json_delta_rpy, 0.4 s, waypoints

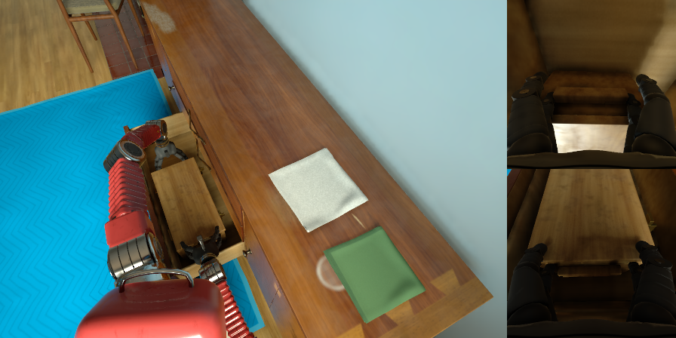R 274 378 385, 0 76 -65, 100 0 1, 126, tips 18 -74 146, 18 74 147, -18 70 148, -18 -70 148. L 270 799 346, 0 -18 -98, 100 0 0, 126, tips 19 74 147, 18 -74 147, -18 -67 150, -18 66 150. Camera 315 -26 1489, 22 48 -85, 90 -43 0

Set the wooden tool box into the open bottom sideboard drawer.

{"right": {"position": {"x": -0.2, "y": -0.2, "z": 0.3}, "rotation": {"roll": 0.9, "pitch": -0.1, "yaw": 0.0}, "thumb": {"thumb_x": 0.0, "thumb_y": 0.2, "thumb_z": -0.1}, "index": {"index_x": 0.0, "index_y": 0.1, "index_z": -0.1}, "middle": {"middle_x": 0.0, "middle_y": -9.8, "middle_z": 3.0}, "ring": {"ring_x": 0.0, "ring_y": 9.9, "ring_z": 3.0}}, "left": {"position": {"x": -0.4, "y": -0.3, "z": -5.8}, "rotation": {"roll": -0.2, "pitch": 0.3, "yaw": 0.0}, "thumb": {"thumb_x": 0.0, "thumb_y": 0.1, "thumb_z": 0.1}, "index": {"index_x": 0.0, "index_y": 0.2, "index_z": 0.2}, "middle": {"middle_x": 0.0, "middle_y": 19.6, "middle_z": 4.2}, "ring": {"ring_x": 0.0, "ring_y": -17.4, "ring_z": 3.2}}}
